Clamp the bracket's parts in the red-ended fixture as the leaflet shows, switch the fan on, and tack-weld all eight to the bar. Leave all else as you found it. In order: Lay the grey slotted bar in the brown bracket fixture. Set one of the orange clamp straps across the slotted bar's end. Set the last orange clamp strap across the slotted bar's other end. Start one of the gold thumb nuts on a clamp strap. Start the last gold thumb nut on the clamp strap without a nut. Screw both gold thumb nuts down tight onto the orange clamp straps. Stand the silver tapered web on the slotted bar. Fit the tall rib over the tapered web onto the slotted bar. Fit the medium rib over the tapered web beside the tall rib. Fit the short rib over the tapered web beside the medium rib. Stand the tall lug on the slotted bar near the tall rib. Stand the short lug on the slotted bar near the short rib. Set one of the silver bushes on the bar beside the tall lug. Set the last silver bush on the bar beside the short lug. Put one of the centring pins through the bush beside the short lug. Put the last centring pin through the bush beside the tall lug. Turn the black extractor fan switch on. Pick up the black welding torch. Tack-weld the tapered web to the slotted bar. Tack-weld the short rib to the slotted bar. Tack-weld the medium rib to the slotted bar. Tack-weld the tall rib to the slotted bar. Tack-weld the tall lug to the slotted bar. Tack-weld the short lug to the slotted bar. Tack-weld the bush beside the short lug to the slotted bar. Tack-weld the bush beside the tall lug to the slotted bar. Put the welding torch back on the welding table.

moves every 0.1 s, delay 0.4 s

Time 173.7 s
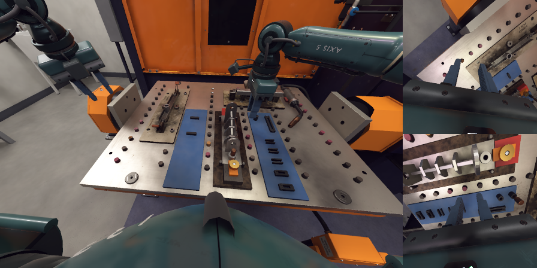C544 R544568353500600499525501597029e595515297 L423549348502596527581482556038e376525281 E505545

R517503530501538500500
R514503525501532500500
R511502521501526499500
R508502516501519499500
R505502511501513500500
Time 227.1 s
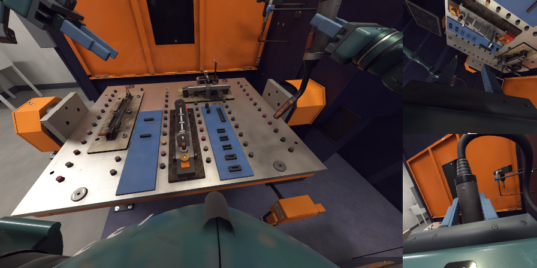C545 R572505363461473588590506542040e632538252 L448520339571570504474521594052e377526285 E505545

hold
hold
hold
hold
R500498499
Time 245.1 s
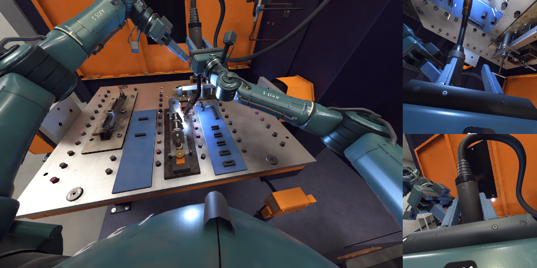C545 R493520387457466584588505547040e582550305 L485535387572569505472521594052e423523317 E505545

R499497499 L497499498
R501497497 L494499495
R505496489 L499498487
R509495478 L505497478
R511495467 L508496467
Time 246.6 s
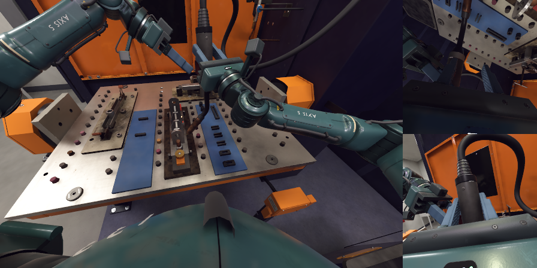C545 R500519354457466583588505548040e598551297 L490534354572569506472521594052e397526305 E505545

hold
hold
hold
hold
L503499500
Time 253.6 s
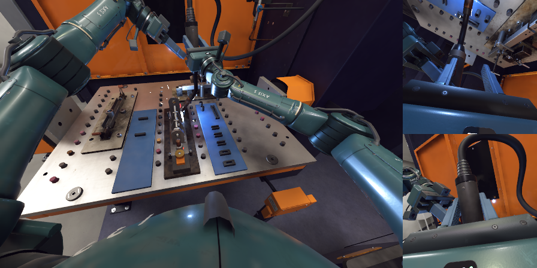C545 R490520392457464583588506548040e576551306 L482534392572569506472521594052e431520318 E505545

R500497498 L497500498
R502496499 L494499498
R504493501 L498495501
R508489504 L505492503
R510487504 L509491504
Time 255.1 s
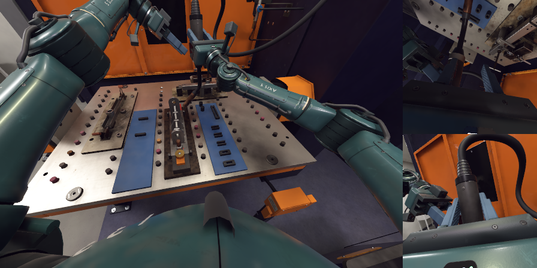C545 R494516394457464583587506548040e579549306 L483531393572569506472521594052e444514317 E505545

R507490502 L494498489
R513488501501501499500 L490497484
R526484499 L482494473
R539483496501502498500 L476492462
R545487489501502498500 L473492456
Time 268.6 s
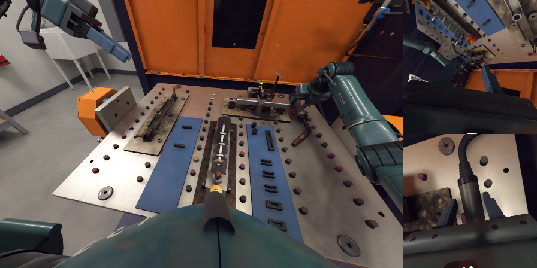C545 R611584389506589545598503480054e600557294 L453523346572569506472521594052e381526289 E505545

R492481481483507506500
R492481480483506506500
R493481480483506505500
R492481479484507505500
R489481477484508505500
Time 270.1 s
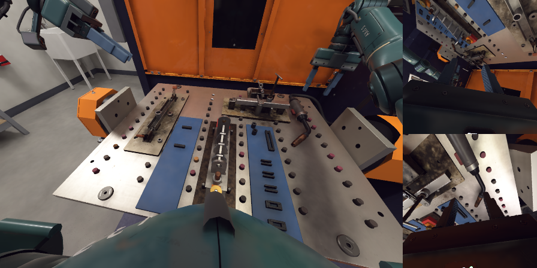C545 R600556365490598485587502451054e584519304 L453523346572569506472521594052e381526289 E505545

R482494478498512500535
R477494476500515499500e534495473
R473496473501517498500e531489471
R471497470501518497500e526488472
R471497470502518497500
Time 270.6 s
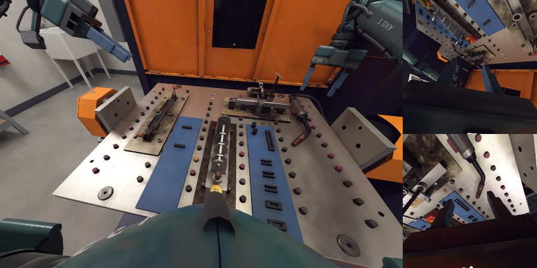C545 R595554358487597481580499440079e600519295 L453523346572569506472521594052e381526289 E505545

R471496471503518497500
R471496472503518496500
R471496472503518496500
R471496472503518496500
R471496472503518496500
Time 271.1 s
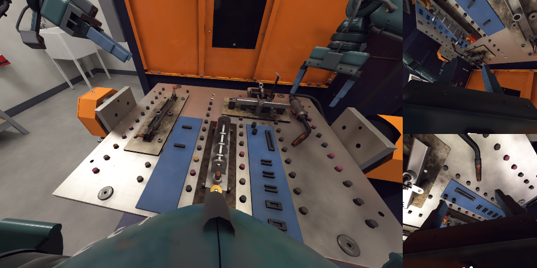C545 R581552343488598487558496419100e614515281 L453523346572569506472521594052e381526289 E505545

R472496472502518496500
R472496472502518496500
R474496473503517496500
R478497478502514497500
R484498485501510498500e496490499
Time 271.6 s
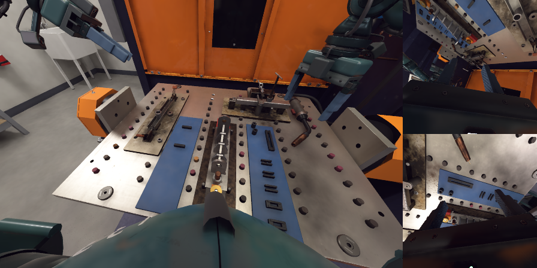C545 R566550328494600495528497404100e617512275 L453523346572569506472521594052e381526289 E505545

R492499493
hold
hold
hold
hold
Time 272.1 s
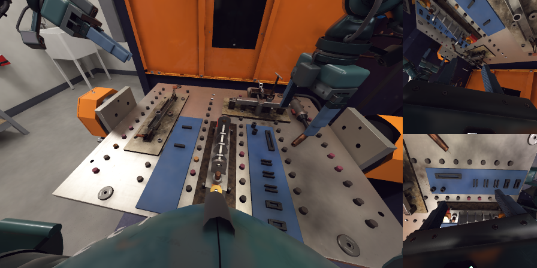C545 R555549317499600499504499400100e616507274 L453523346572569506472521594052e381526289 E505545

hold
R500501500
hold
hold
hold
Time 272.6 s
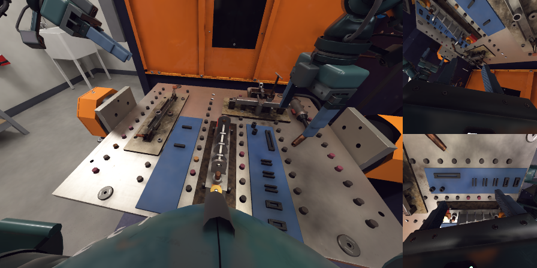C545 R555549317499600499504499400100e616507274 L453523346572569506472521594052e381526289 E505545

hold
hold
hold
hold
hold
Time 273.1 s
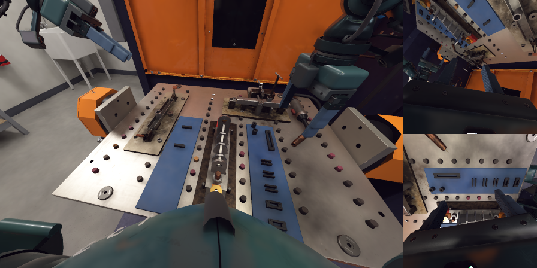C545 R555549317499600499504499400100e616507274 L453523346572569506472521594052e381526289 E505545

hold
hold
hold
hold
hold
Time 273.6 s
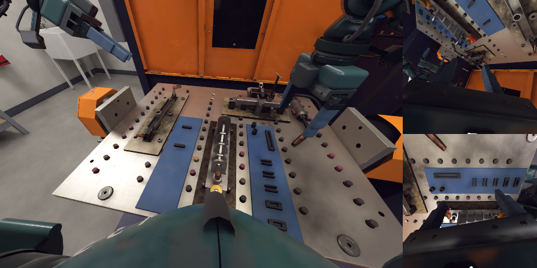C545 R555549317499600499504499400100e616507274 L453523346572569506472521594052e381526289 E505545

hold
hold
hold
hold
hold
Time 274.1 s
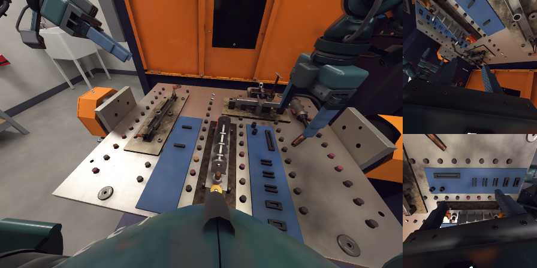C545 R555549317499600499504499400100e616507274 L453523346572569506472521594052e381526289 E505545

hold
hold
hold
hold
hold
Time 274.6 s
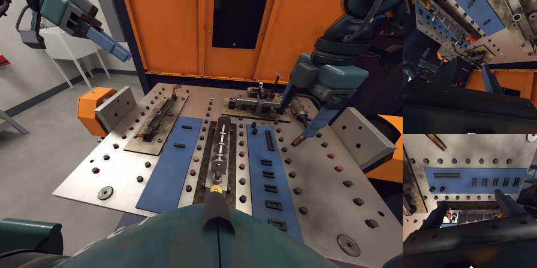C545 R555549317499600499504499400100e616507274 L453523346572569506472521594052e381526289 E505545

hold
hold
hold
hold
hold
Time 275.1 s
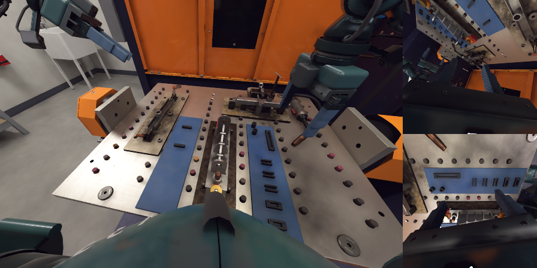C545 R555549317499600499504499400100e616507274 L453523346572569506472521594052e381526289 E505545

hold
hold
hold
hold
hold
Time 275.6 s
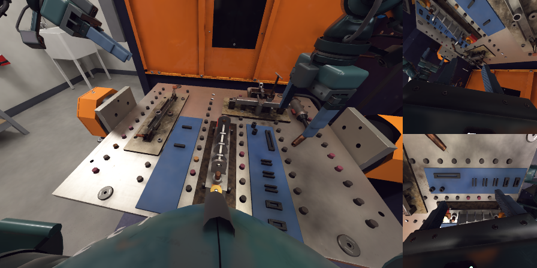C545 R555549317499600499504499400100e616507274 L453523346572569506472521594052e381526289 E505545

hold
hold
hold
hold
hold
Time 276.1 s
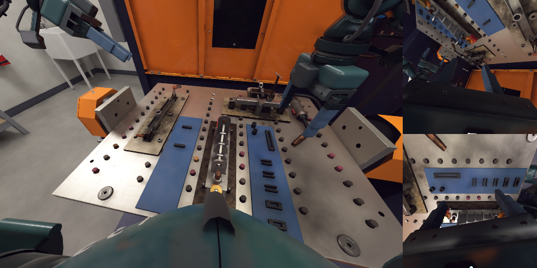C545 R555549317499600499504499400100e616507274 L453523346572569506472521594052e381526289 E505545

hold
hold
hold
hold
hold
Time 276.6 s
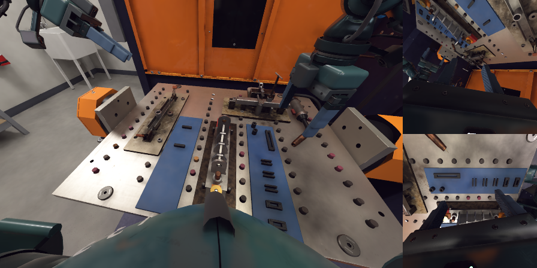C545 R555549317499600499504499400100e616507274 L453523346572569506472521594052e381526289 E505545

done
